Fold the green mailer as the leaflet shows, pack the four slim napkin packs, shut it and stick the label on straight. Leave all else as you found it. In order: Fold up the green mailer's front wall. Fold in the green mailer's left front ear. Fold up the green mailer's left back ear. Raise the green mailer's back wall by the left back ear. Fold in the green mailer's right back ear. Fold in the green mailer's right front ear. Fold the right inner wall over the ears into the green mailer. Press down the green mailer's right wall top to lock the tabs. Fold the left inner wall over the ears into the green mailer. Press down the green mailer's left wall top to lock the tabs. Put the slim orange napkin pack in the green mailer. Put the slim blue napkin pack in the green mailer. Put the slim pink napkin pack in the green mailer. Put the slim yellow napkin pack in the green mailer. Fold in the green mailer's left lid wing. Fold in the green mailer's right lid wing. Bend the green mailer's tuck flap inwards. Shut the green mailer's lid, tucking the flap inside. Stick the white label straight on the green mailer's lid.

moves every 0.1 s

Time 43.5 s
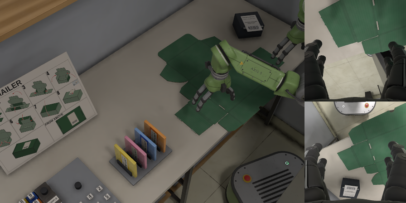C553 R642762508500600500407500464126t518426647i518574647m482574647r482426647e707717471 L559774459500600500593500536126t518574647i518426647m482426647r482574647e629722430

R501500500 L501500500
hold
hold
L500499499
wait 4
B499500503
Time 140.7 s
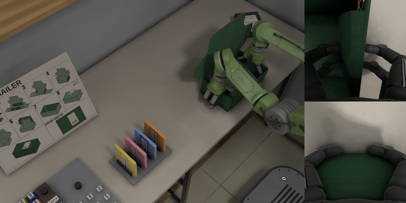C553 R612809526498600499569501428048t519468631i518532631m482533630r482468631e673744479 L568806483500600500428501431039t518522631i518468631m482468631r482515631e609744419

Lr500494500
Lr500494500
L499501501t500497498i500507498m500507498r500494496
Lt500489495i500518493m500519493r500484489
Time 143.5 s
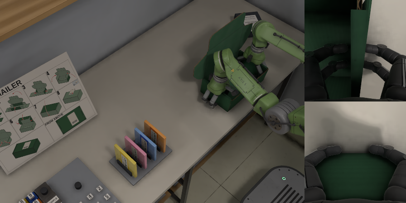C553 R612808526498600500569501428048t519468631i518532631m482533631r482468631e673744479 L568806483500600500428500431026t518521631i518479630m482479630r482521630e609744419

hold
L499497501
L499488501
L500478501
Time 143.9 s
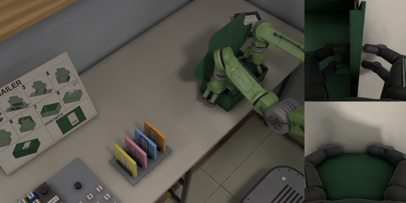C553 R612808526498600500569501428048t519468631i518532631m482533631r482468631e673744479 L567803483500600500428500431026t518521631i518479630m482479630r482521630e609743419

L500468501
Re501502498 L500464501e498493503
L499466501
L498473500
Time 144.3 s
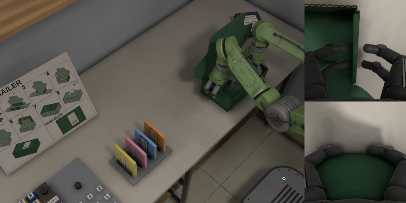C553 R612808526498600500569501428048t519468631i518532631m482533631r482468631e673744479 L567789483500600501428501431026t518521631i518479630m482479630r482521630e609740419

Rr500491503 L495484497
L492494494
L491500493
Rm500502505 L493504494
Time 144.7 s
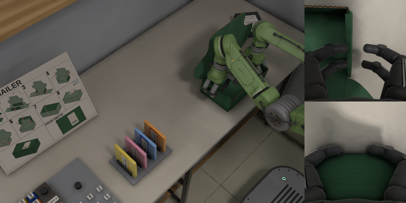C553 R612809526499600499569501428048t519468631i518532631m482532630r482467630e673744479 L565786480500600500428501431026t518521631i518479630m482479630r482521630e608739419

L497509497
L500512499
L501511500
L501512499
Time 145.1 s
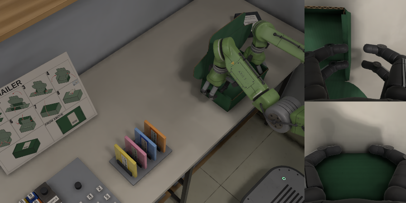C553 R612809526498600499569501428048t519468631i518532631m482532630r482467630e673744479 L564788479500600501428501431025t518521631i518480628m482480629r482521630e608740418

Rr500492504 L501514498i500499502m500499502
Rm500503505r500493504 L501514497i500498503
Li500497504m500498504
Rm500504505 Li500497505
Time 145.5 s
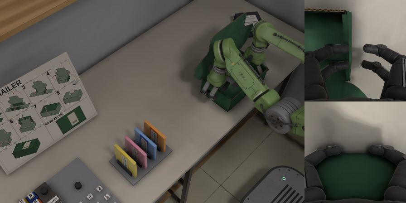C553 R612809526498600500569501428048t519468631i518532631m482532630r482467631e673744479 L565789480500600502428502431024t518521631i518481627m482481628r482521630e608740417

Li500496506m500497505
Rr500494504 Lm500496506
L500508497t500505500i500490507m500490506r500505500
L498495498t500510500i500482506m500482505r500511500
Rm500504505 L496482498t500510500i500479505m500480504
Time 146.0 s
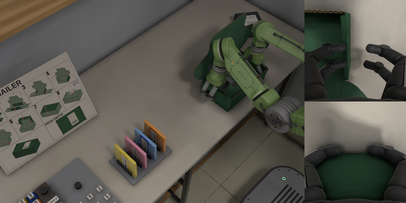C553 R612809526498600500569501428048t519468631i518532631m482533630r482468631e673744479 L564787479501600501428501431042t518528631i518470633m482470633r482527630e608740418

L491474496i500482502
L490475493i500499498m500499498r500503500
L494487495i500506497m500505497
hold
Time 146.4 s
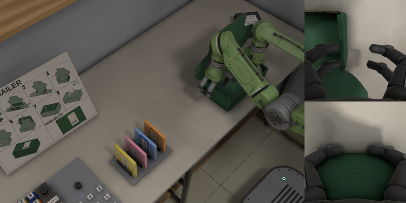C553 R612809526498600500569501428048t519468631i518532631m482533630r482468631e673744479 L561779476501600500428501431051t518532631i518465632m482466631r482532630e606736418

Lm500503499
Li500502499
Rm500502505 Lt500501501i500500501m500500501r500501501
Lt500507508i500493508m500493508r500508508
Lt500520515i500478515m500478515r500523515
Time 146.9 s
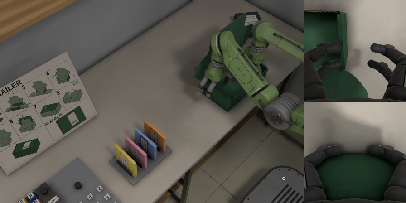C553 R612809526498600500569501428048t519468631i518532631m482533630r482468631e673744479 L561779477500600500428500431059t519537636i518462636m482462636r482537636e606736418

Lt500530514i500467514m500467514r500534514
Lt500528508i500472508m500472508r500528508
Rr500492503 Lt500520501i500481501m500481501r500519501
Lt500511499
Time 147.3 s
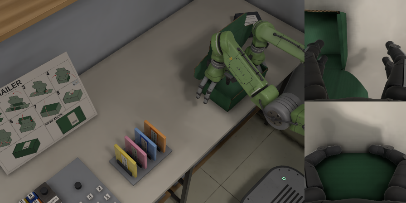C553 R612809526498600499569501428048t519468631i518532631m482533630r482468631e673744479 L561779477500600500428500431126t519570647i518428647m482428647r482572646e606736418

Lr500504500
Rm500502505
Li500499500
L499498501t500493500i500505500m500505500r500494500
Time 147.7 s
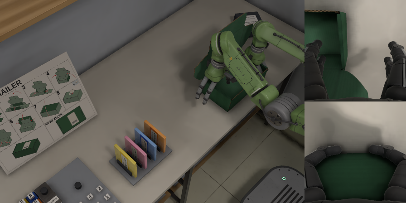C553 R612809526499600499569501428048t519468631i518532631m482533630r482468630e673744479 L561779477500600500428500431126t519574647i518426647m482427646r482574647e606736418

Rm500502505 L498492500t500488500i500511500m500511500r500489500
L496487499t500489500i500512500m500512500r500489500
Rr500493504 L493484496t500492500i500511500m500512500r500489500
L489485492t500494500i500511500m500512500r500489500
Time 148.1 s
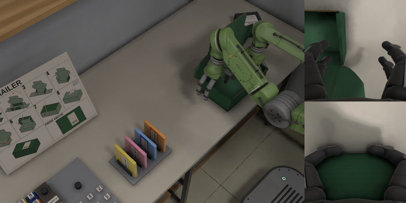C553 R612809526499600499569501428048t519468631i518532631m482533630r482468630e673744479 L559773475500600500428501431103t519560647i518441647m482442647r482560647e605733418

Re501504498 L484489488t500495500i500511500m500512500r500489500e494489496
Re501505498 L480493485t500495500i500511500m500512500r500489500e493488495
L477495484t500494499i500511500m500512500r500489500e492492496
L476496483t500492499i500511500m500512500r500489500e490496496
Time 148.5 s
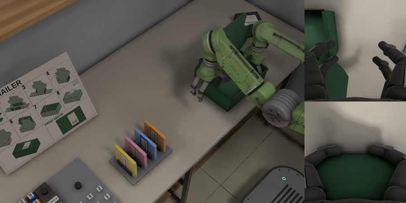C553 R612809526499600499569501428048t519468631i518532631m482533630r482468630e673744479 L551770469501600500428501431082t519552647i518455647m482456647r482546647e602729416

L476497483t500492500i500511500m500511500r500489500e489497496
Re501503498 L476497483t500491500i500505500m500505500r500490500e491493496
L476497483t500491500i500505500m500504500r500495500e489493496
L476496484t500491500i500504500r500496500e489496496
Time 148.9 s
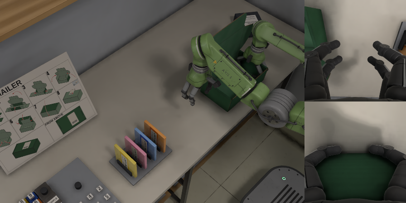C553 R612809526499600499569501428048t519468631i518532631m482533630r482468630e673744479 L541768461501600500428501431062t519541647i518463647m482464647r482536647e598726415

L477497483t500499500m500504500r500496500e488498497
L477497483t500488498i500520496m500520496r500480495e488498496
Re500500498 L476496483t500496500i500501500m500501500r500499500e488497497
L476497483t500497500e486497497
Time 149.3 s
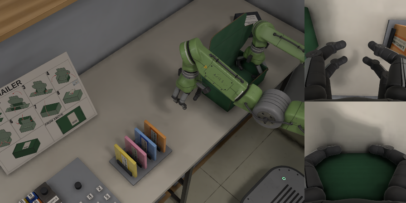C553 R612809526499600499569500428048t519468631i518532631m482533630r482468630e673745479 L531766453501600500428501431045t519533646i518472646m482473646r482527646e593725413

L477497483e486497497
Rm500501505 L478497484e486497497
L478496485i500499500m500498500r500502500e487495497
L479497486
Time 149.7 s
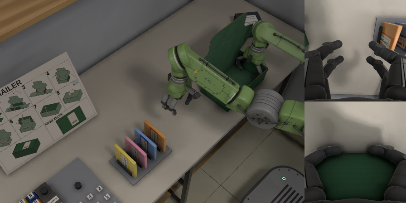C553 R612809526499600499569501428048t519468631i518532631m482533630r482468630e673745479 L521765446501600500428501431052t519534646i518466647m482467647r482533647e587723412

L482498487
L485498489
L488498491
L491498494
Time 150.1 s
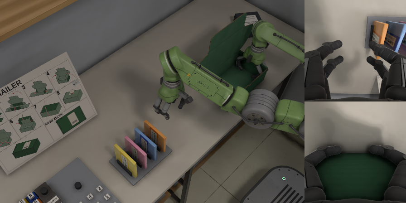C553 R612809526499600499569501428048t519468631i518532631m482533630r482468630e673745479 L515764441501600500428501431052t519534646i518466647m482466647r482534647e582722411

L495499498
hold
L500500501
hold
Rm500501506 L496501497t500496500i500505500m500505500r500495500
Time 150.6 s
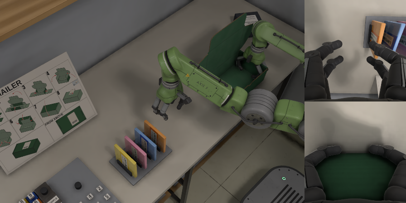C553 R612809526499600499569501428048t519468631i518532631m482533630r482468630e673745479 L514764441501600500428501431052t519534646i518466647m482466647r482534647e581722410

L486504488t500495500
L476509479i500505500m500505500r500495500
Rr500493504 L473516475t500495500i500506500m500505500r500494500
L476522478t500495500i500506500m500505500r500494500
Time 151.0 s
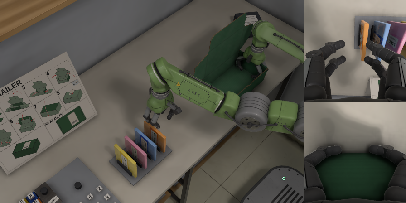C553 R612809526499600499569500428048t519468631i518532631m482532631r482467631e673745479 L505769432501600500428501431038t519528646i518473647m482472647r482527647e576722408

Rr500494504 L484528486t500495500i500506500m500505500r500494500
L491529494t500495500i500506500m500505500r500494500
L497526499t500495500i500506500m500505500r500494500
L500519501t500495500i500506500m500505500r500494500
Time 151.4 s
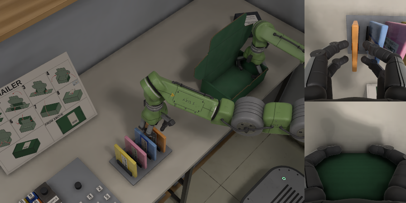C553 R612809526499600499569500428048t519468631i518532631m482532631r482468631e673745479 L501780429501600500428501431025t519521646i518480647m482478647r482520647e573726406

Rm500501505 L501510501t500496500i500506500m500505500r500494500
Lt500496500i500506500m500505500r500494500
Lt500496500i500506500m500505500r500494500
Lt500496500i500506500m500505500r500494500
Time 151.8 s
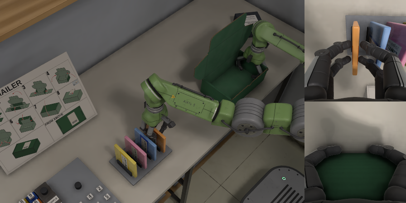C553 R612809526499600499569501428048t519468631i518532631m482532631r482468631e673745479 L501781429501600500428501431013t519516646i518487647m482484647r482513647e574727406

Lt500496500i500506500m500505500r500494500
Lt500496500i500501499m500505500r500499499
Rm500502505 Lt500496500m500505500
Lt500499500i500506498m500503499r500494498
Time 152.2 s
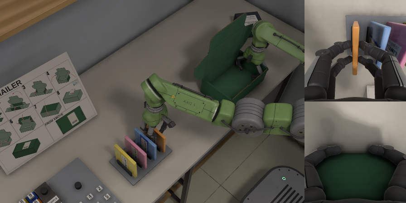C553 R612809526499600499569501428048t519468631i518532631m482532631r482468631e673745479 L501781429500600500428501431009t519512647i518487647m482488647r482513647e574727406

Lt500496498i500512496m500507496r500488496
Rr500494504 Lt500493496i500517494m500512494r500483494
L500494501t500491496m500513494r500484493
L500479501
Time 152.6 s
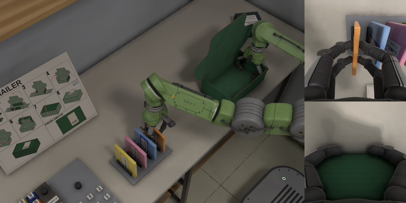C553 R612809526499600499569500428048t519468631i518532631m482533631r482468631e673745479 L501779429501600500428501431005t519512646i518490647m482489646r482510647e574727406

L502464503
L506452506r500486494
Rm500501504 L514452512501500499500
L526463522502500497500
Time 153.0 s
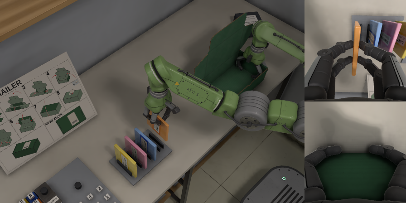C553 R612809526499600499569501428048t519468631i518532631m482533630r482468631e673745479 L505761432500600502428501431005t518512646i518490647m482489646r482510647e575719407

Re501504498 L537478531503501496500e521481507
Re501505498 L544491536503501495500e527486506
L546498538503500495500
L546501538503500495500
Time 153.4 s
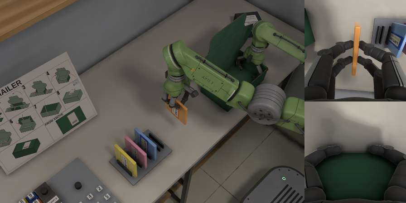C553 R612809526498600500569501428048t519468631i518532631m482533630r482468631e673745479 L523757446506600506428508431005t518512646i518490647m482489646r482510647e585714410

L546501538504500495500
L546501538504500495500
L546501538504501494500
L545502539505501494500e518503506
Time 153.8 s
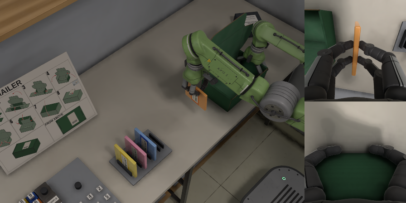C553 R612809526498600500569501428048t519468631i518532631m482533630r482468631e673745479 L542757461512599511428517432005t518512646i518490647m482489646r482510647e595714412

Rm500500505 L544502540505500494500e516506507
L543503541505500494500
L542502542505500494500
L542504541505500494500
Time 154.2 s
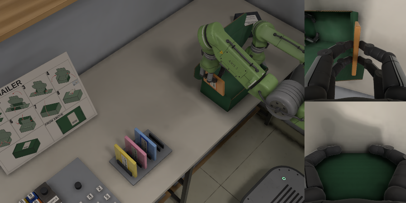C553 R612809526498600500569501428048t519468631i518532631m482533630r482468631e673746479 L561757478519596518430526434005t518512646i518490647m482489646r482510647e601716415

L542506541505500494500
Rr500493503 L541510541504500495500
L540515540503500497500
L539520539502500498500
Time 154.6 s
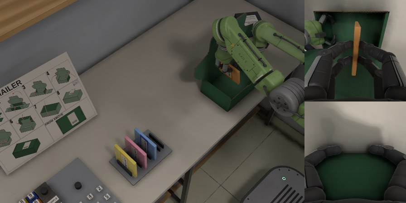C553 R612809526498600500569501428048t519468631i518532631m482532630r482467630e673746479 L578762495524594522431533435005t518512646i518490647m482489646r482510647e606718419

L539523538
L538525538
L536528536
Rr500494504 L532530532
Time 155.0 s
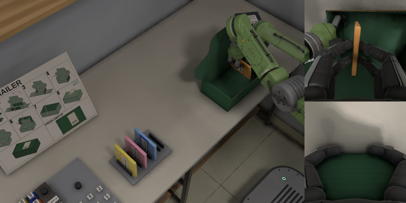C553 R612809526499600499569501428048t519468631i518532631m482532630r482467630e673746479 L594773509525594523432534435005t518512646i518490647m482489646r482510647e610722426

L525531525
L515529515
L506524507
Rr500494504 L500513503
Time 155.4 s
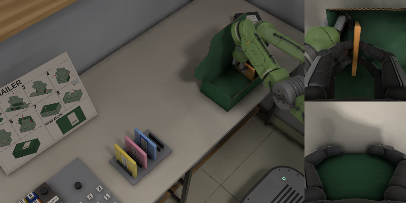C553 R612809526498600499569501428048t519468631i518532631m482532630r482467630e673746479 L600783515525594523432534435005t518512646i518490647m482489646r482510647e612726429

L499504501501500500500
hold
hold
Rr500495504 L497503499t500495498i500508497m500508497r500492497
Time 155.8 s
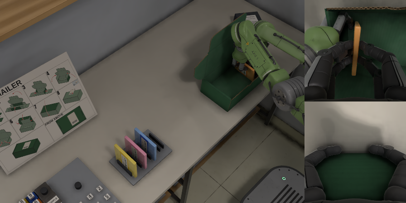C553 R612809526498600499569501428048t519468631i518532631m482532630r482467631e673746479 L600783515525594524432534436005t518512646i518490647m482489646r482510647e612726429

L495505497t500499500i500501500m500501500r500499500
L493507495t500501500i500499500m500499500r500501500
L492509493t500502500i500499500m500498500r500501500
Rm500501504 L491513492i500498499r500501499
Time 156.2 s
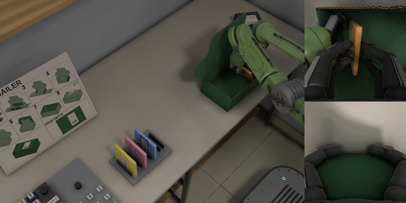C553 R612809526498600499569501428048t519468631i518532631m482532630r482468631e673746479 L597786512525594524432534436010t518514646i518488647m482487646r482513647e612728428

L490515492t500502500m500497500r500502500
L490517492t500508500i500490500m500492500r500509500
L491518492t500515500i500483500m500486500r500516499
L492518494t500517500i500480500m500483500r500518499
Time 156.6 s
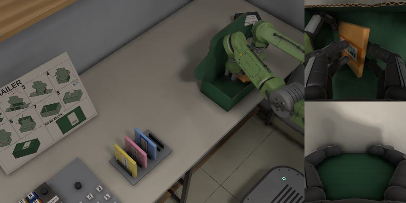C553 R612809526498600500569501428048t519468631i518532631m482533630r482468631e673746479 L593793509525594524432535436033t518526647i518476647m482477646r482523647e611730425

L493518495t500513500m500486500r500514500
L495518496m500492500
Rr500494503 L496516497r500503500
Rm500500505 L496512498
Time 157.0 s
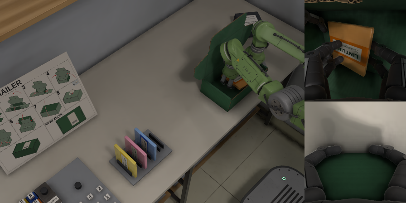C553 R612809526498600500569501428048t519468631i518532631m482533630r482468631e673746479 L591800507525594523432534436054t518535647i518466647m482467646r482534647e610733425

L495509497
L495505496
L494499495t500499500
L493485494498500502500
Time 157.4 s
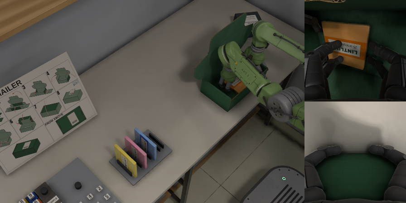C553 R612809526498600499569501428048t519468631i518532631m482533630r482468630e673746479 L589801505525594523432534436053t518535647i518466647m482466646r482534647e610734424

L491470492497500503500t500499500
L488458490496500504500
L484453487494500505500
L477454481494500506500
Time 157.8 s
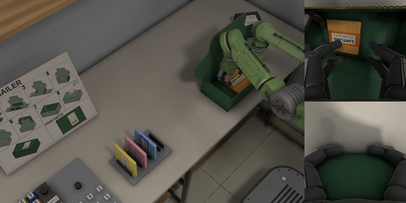C553 R612809526498600499569501428048t519468631i518532631m482532630r482467630e673746479 L583783499518597518430525434052t518534647i518466647m482466646r482534647e610728422

Rr500495504 L471461475494500505500e494486496
L464474469495500504500
L458484466496500503500
L456492464496500502500
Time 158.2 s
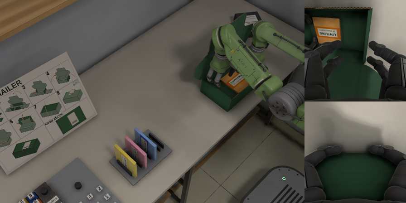C553 R612809526498600499569501428048t519468631i518532631m482532630r482468630e673746479 L567773486513598513429518432052t518534647i518466647m482466646r482534647e607724419

L456494463496500502500
L456495463497500503500
L456494464497500503500
L456494464497500503500
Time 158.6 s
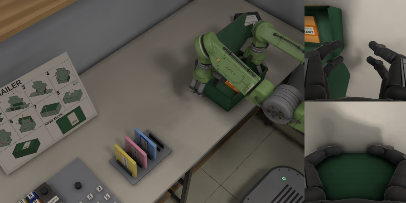C553 R612809526498600499569501428048t519468631i518532631m482532630r482468631e673746479 L549770470509599509428513432052t518534647i518466647m482466646r482534647e601722415

L457494464497500503500
L457495464497500503500
L456494464497500503500
L456494464497499503500
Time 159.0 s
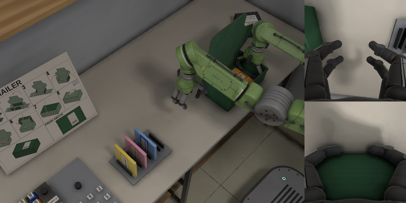C553 R612809526498600500569501428048t519468631i518532631m482533630r482468631e673746479 L530767454506600506428508431052t518534647i518466647m482466646r482534647e592720412

Re501501498 L457494464497499503500e477499494
L457494464497500503500
L458494465497500503500
L461495468497500503500
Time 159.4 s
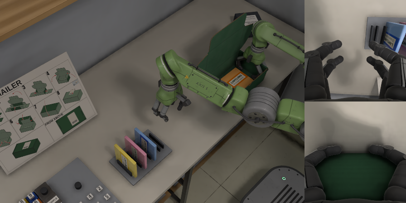C553 R612809526498600499569501428048t519468631i518532631m482533630r482468631e673746479 L513765438503600502428503431052t518534647i518466647m482466646r482534647e582718409

L466496473497500503500
L480497484
hold
L500500501
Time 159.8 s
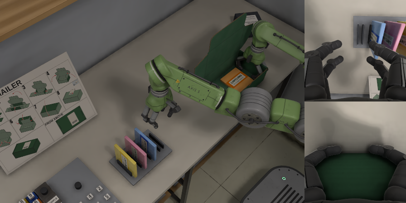C553 R612809526499600500569501428048t519468631i518532631m482533630r482468631e673746479 L505764432501600500428501431052t518534647i518466647m482466646r482534647e576716408

hold
L498501500t500497500i500503500m500503500r500497500
L489504491t500495500i500505500m500505500r500495500
L479507481t500495500i500505500r500495500
